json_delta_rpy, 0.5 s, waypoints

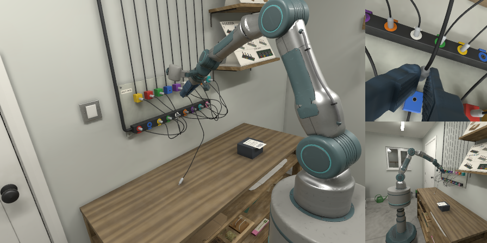R 721 -134 442, 73 1 -69, 2 100 2, 9. Base. Camera -81 679 716, 67 -66 -35, -72 -69 -9

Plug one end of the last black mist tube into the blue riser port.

{"arm": {"position": {"x": 40.7, "y": -7.3, "z": -11.3}, "rotation": {"roll": -1.4, "pitch": 0.2, "yaw": 2.0}, "grip": 0.00}, "base": {"forward": 0.0, "left": 0.4, "turn_left": 0.0}}
